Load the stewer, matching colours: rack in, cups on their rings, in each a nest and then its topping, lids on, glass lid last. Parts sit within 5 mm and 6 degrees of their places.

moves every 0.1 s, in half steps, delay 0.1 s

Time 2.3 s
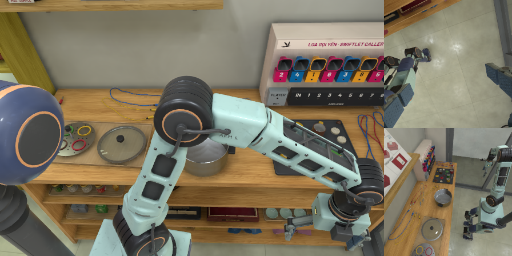C548 R576684317500600500599500484138e496580330

hold
B505500506
B519500520
B534499536
B543499546
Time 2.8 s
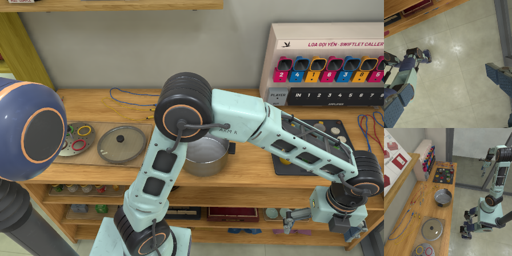C548 R576684325500600501599500487138e496580333

B541500544
B529500531
hold
hold
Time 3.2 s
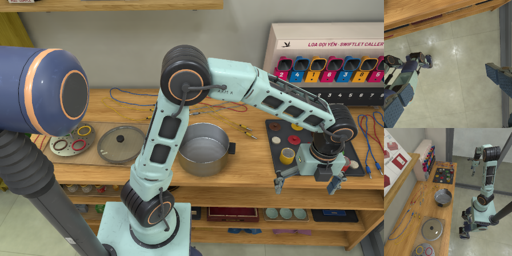C548 R576684354500600499600500499138e495580354

hold
hold
hold
hold
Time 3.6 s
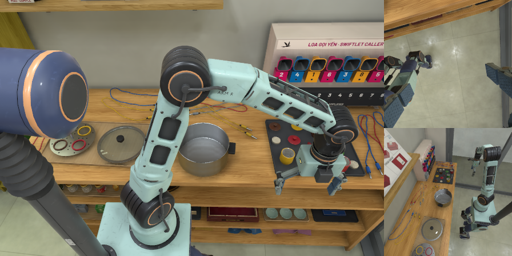C548 R576684352500600500600500498138e495580353

hold
Re500502509
Re498504521
Re500508531
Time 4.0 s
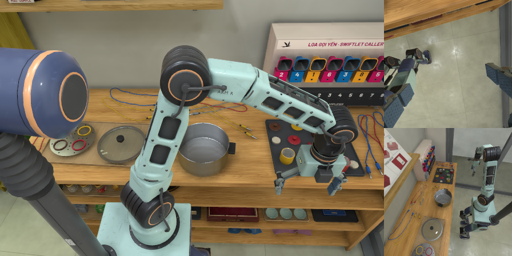C548 R577684352500600500600500498138e495581354

Re500510536
Re500512540
Re499512542
Re500516545
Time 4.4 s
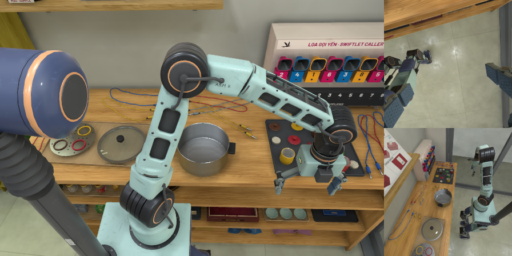C548 R576684352500600500600500498138e495582361

R499500502500500500460e500518545
R485502508500500500460e487508530
R467506517500500500460
R440508530500502500460
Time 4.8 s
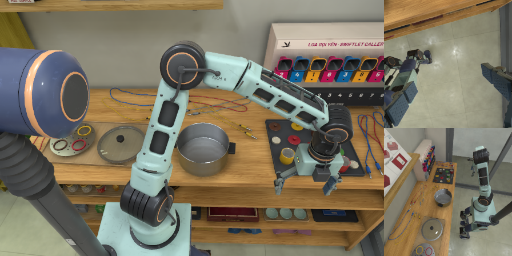C548 R574685354500600500600500498120e494585370

R418512539500502500460
R411514543500502500460e423470462
R418512539499502502462e436474448
R427510539
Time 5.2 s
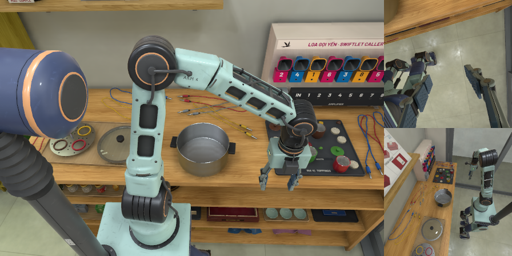C548 R558687361501600500600499497063e480579364

R434510534501500503500e461484445
R440510530e461492476
R443510530e457500505
R433510536499502502500
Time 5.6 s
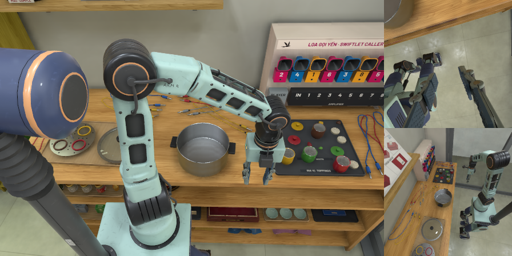C548 R544689368500600500600500496047e470576353

R416510543
R403510550
R398512552502500501500
R399514550502502501500
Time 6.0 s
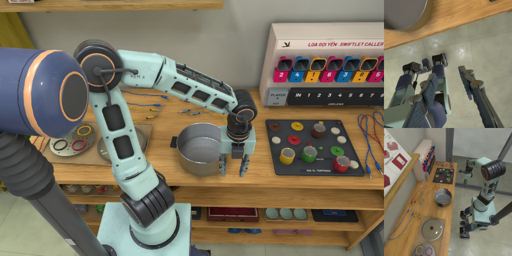C548 R525692377500600499600500495047e452580362

R399516550
R398514552
R398514552501502503500
R398514552
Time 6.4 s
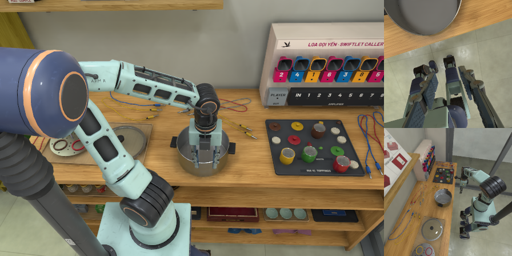C548 R504695388501600500600499493047e429588365

R398516552501502503500
R399516550
R396514551
R396514551501502503500
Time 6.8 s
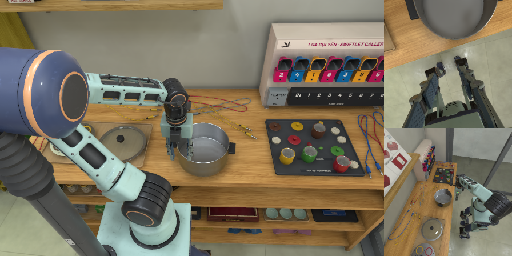C548 R482698398501600500600499492047e411598358

R396514551
R398514552e462534474
R397514554501502503500e464536478
R398516552e470534483
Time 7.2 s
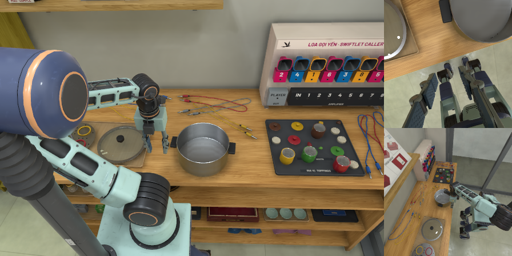C548 R460701409501600500600499490047e399606350

R396514551e476530486
R398514552500502504500e479528492
R396514551e481530497
R398516552e481530502
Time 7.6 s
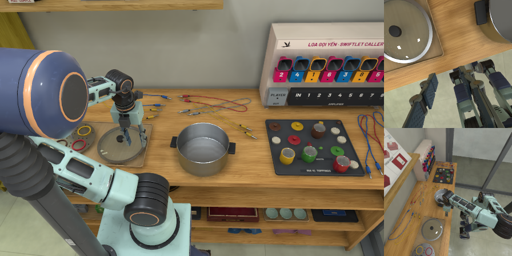C548 R438704420501600500599499488047e393614347

R399514550501502503500e481530506
R398514552e483530512
R396514551e487530518
R398516552499502502500e488530523
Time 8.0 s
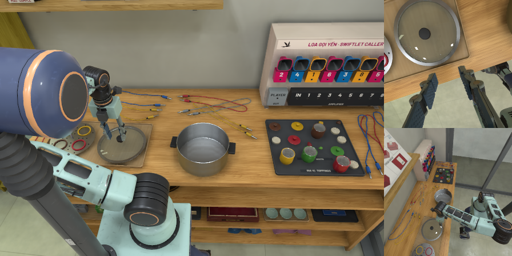C548 R416707430501600500599499487047e388622347

R398516552e490530529
R398516552e493532532
R397514554501502503500e495534538
R400514553e497532541
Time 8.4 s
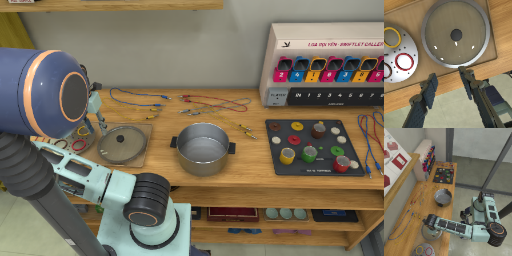C548 R394711441501600499599499486047e386629353

R398516552501502503500e500534545
R398516552e504536554
R398516552501502503500e509540563
R400514553
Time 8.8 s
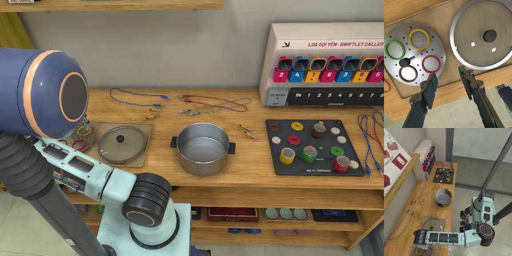C548 R372714451501600499599499485047e385638363

R406514549501502503500
R420510543
R442508531
R467504521
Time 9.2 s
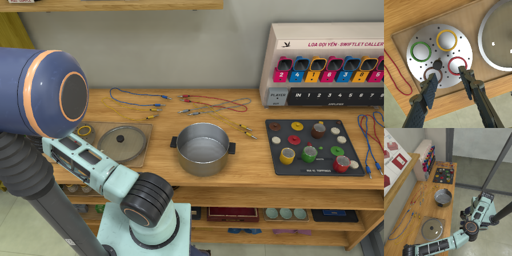C548 R353717460502600499599498484047e390646380

R486500511
hold
hold
hold
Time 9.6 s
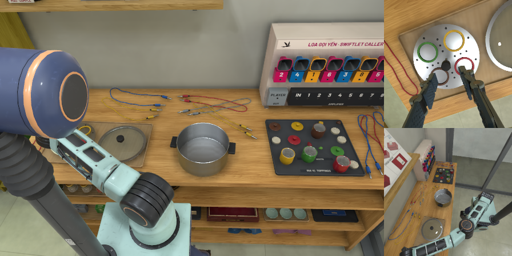C548 R350717462500600500599500483047e393649385

R498514504503500499500
R497530505
R495546506504500500500
R496552507504502500500
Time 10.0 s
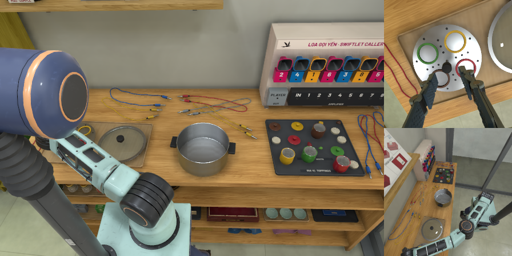C548 R350721463500600501599500483047e393650385

R496544503e493528492
R499532502
R500522500
R500516500
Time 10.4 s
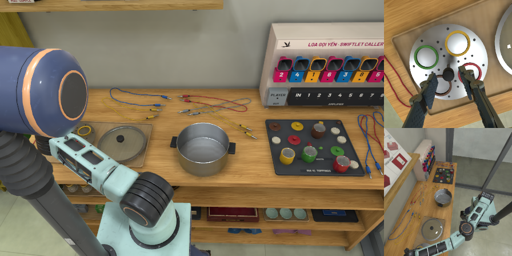C548 R349730463501600503598500483047e391655384

R500508500
hold
hold
R500500500502500501460
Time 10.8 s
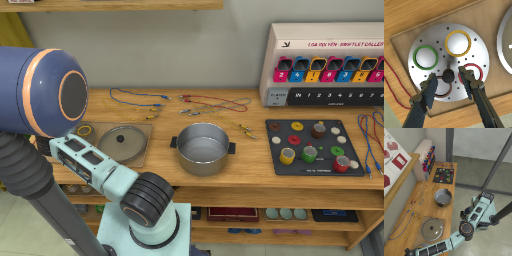C548 R349731463501600503598500483047e391656384

hold
hold
hold
hold
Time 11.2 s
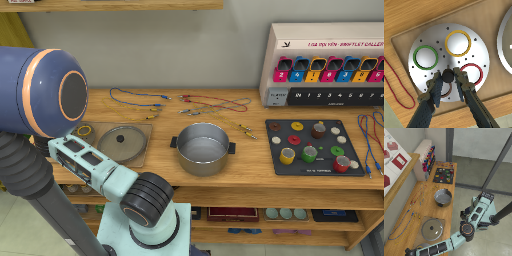C548 R349731463500600504598500482023e391656383

hold
R500496500
R503480499
R510460498500498500500
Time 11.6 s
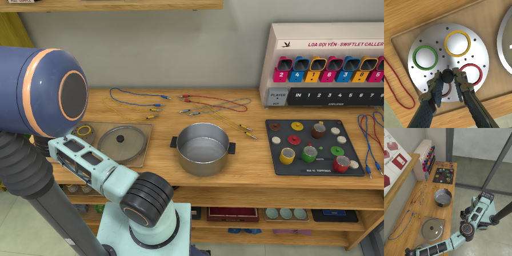C548 R349731463500600503598500483022e391656383

R534442490500490500500
R562436479500482500500
R582444470501476498500e478446437
R594458469499472497500e487452442
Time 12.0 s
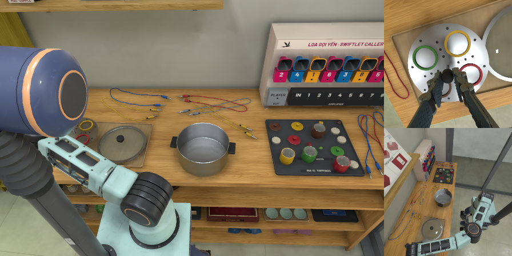C548 R359719460499600504600501492022e388647376

R601470468499472497500e492454449
R604476467499472497500e497454456
R605480465499470497500e503456463
R605480465499470497500e508456470
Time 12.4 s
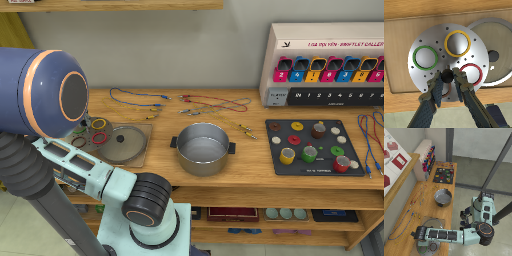C548 R380714453498600504599501514022e386636364

R606480468499472497500e512456477
R606480466499470497500e515456483
R604482467499470497500e517456488
R604482467499472497500e520458492
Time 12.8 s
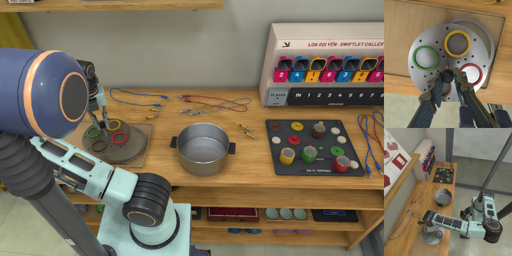C548 R403710446498600503593501536022e389626358

R606480468499472497500e524456496
R604480467499472497500e529456501
R603482469499470497500e531456504
R603482469499470497500e534456508
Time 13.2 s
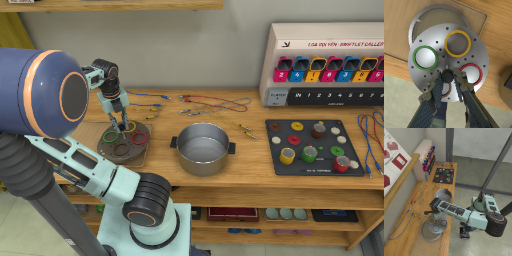C548 R425706439498600503584501555022e394616357

R606482468501472498500e538456510
R605484465501472498500e541456512
R605486465499472497500e545458518
R604486467499472497500e549460522
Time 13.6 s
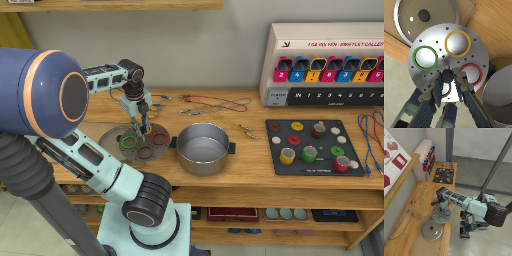C548 R447702432497600503569500572022e402606359

R604490467498470499500e553462524
R606492468501470498500e559462525
R606494466501472498500e564462525
R604494467499472497500e565466526
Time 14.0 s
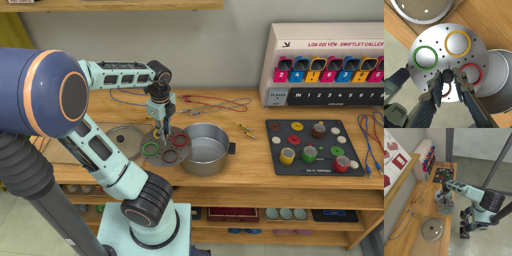C548 R470700425497600502552500586022e414597364

R598496469499472497500e566472524
R591498470501474498500e563476522
R570498477501480498500
R547498486499488497500
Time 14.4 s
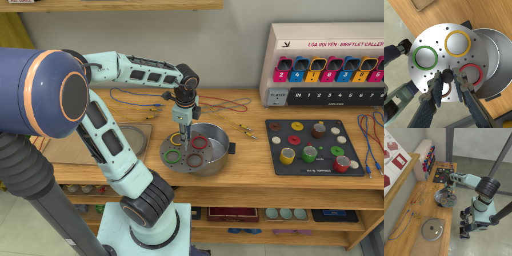C548 R491700418496600501534500594022e429590370

R523498494499494497500
hold
R500498500500500500500
hold
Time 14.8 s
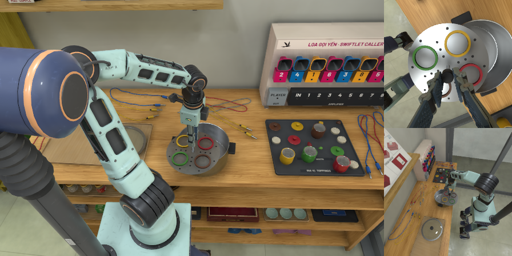C548 R495700417497600501530500595022e434588371

R500498504
R507494517
R517488533
R525486548e514514538
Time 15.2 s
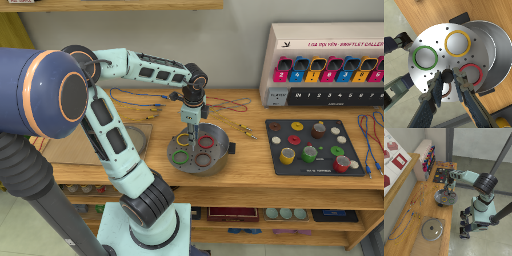C548 R496699419497600501530500595022e434589372

R529486555e515520546
R529490555e516520544
R526494551e518520540
R522504545
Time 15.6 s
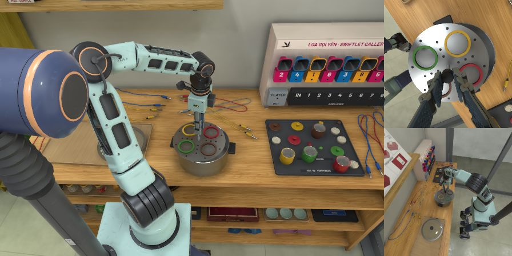C548 R502697431497600500530501595022e438593382

R516514535
R510524521
R505528507
R502530501
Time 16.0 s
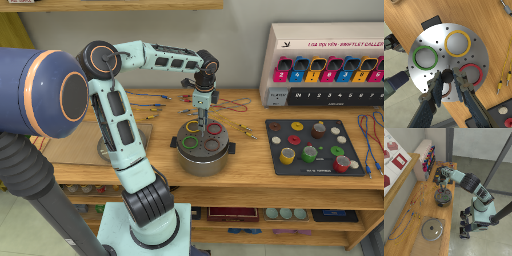C548 R505701437497600501530500595022e441596389

R500530500e496514516
R500534500
R499538502
R500550500
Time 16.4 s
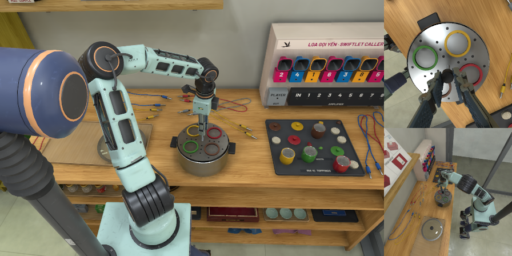C548 R505708438497600501530500595022e441599393

R501564498e504526529
R500570500e504532533
R500566500
R500554500
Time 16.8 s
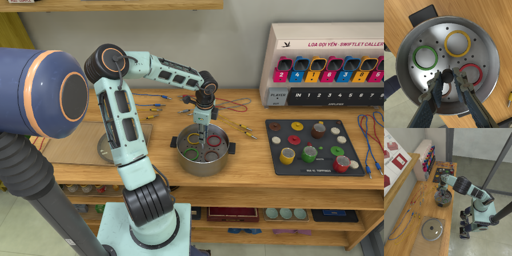C548 R505722438497600501530500595022e442605399

R500540500
R500528500
R500520500
R500512500
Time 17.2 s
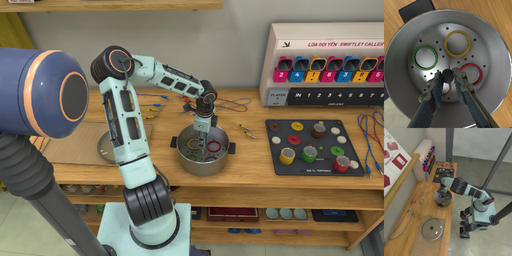C548 R505731437497600501530500595022e444609403

R500506500501500498500
hold
hold
R500500500
R500498500
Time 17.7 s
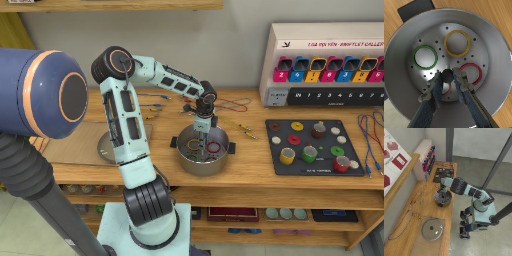C548 R505731437497600500530501595022e444609404

R501496498
hold
R501498498
Re496506504
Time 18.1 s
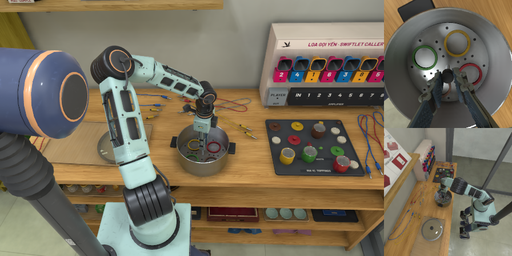C548 R505731437497600501530500595022e444609403

R500500500
R499502502
hold
hold
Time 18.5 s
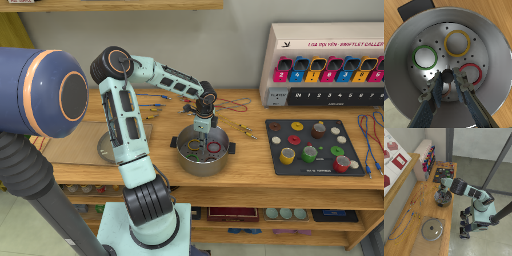C548 R505731437497600501530500595022e444610404

R500502500500500500523
hold
hold
hold
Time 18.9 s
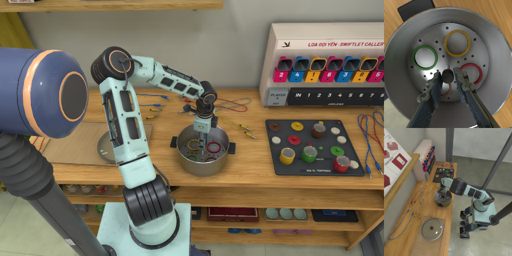C548 R505732437497600500530501595031e444610404

hold
hold
R500496500
R499482497
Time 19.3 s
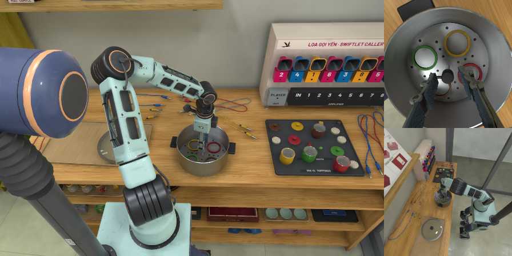C548 R505732437497600500530500595045e444610404

R499466497500502500500
R500460496500512500500
R501464494500522500500
R500472491500530500500
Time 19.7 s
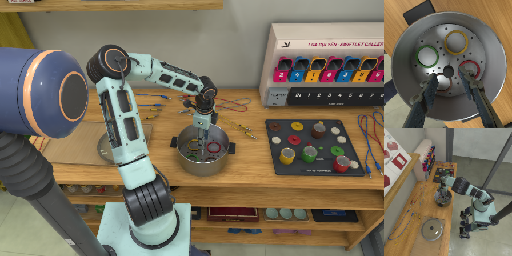C548 R505725436497600501536500593045e443606401

R498476490500534500500e479498489
R498478486498536499500
R500480482498536499500
R501484480500536500500
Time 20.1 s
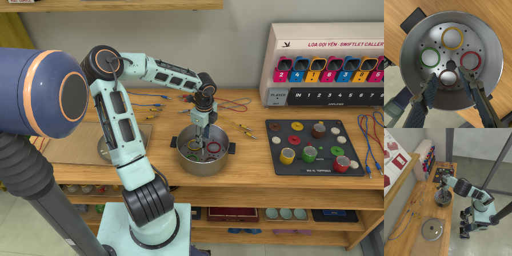C548 R505719434498600501558500581045e439605398

R501486476500536500500e482500491
R499490475498536499500
R499494475498536499500
R500498473498536499500
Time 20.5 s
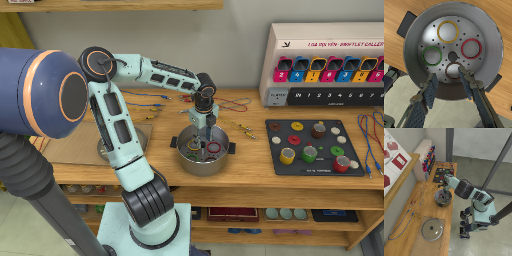C548 R505716429499600501578500562045e435605396

R500502473498536499500
R498510481500534500500e486516506
R501516489500532500500
R501512494498520499500
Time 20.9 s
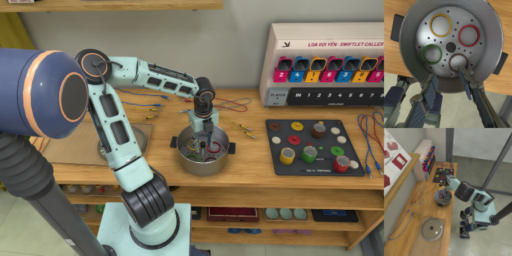C548 R505718424500600501592499540045e432606395

hold
hold
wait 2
B500499500
B500497500
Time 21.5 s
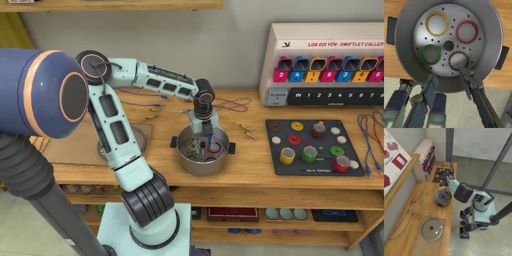C548 R505719423501600500594499534045e431608396

B500494500
B500492500
B500489500
B500487500
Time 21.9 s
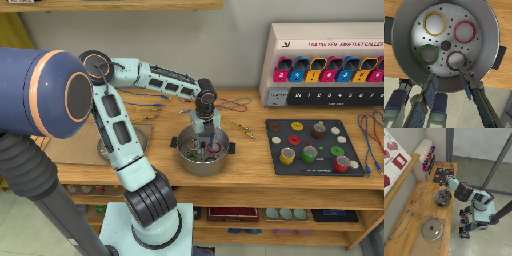C548 R507719423501600500594499535045e433608396

B500485500
B500483500
B500480500
B500478500
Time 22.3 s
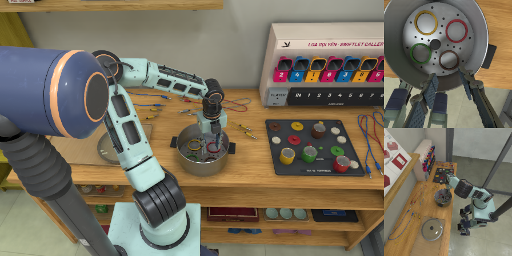C548 R513719423501600500594499535045e440608396

B500476500
B500475500
B499473500
B499471500
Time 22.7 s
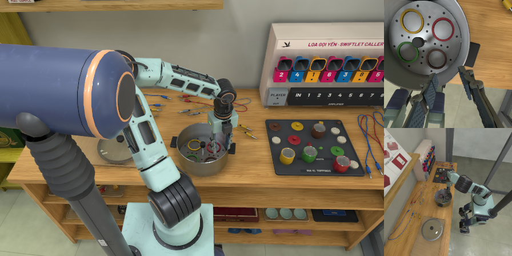C548 R524719423501600500594499535045e450608396

B500469500
B501467500
B500466500
B500465500
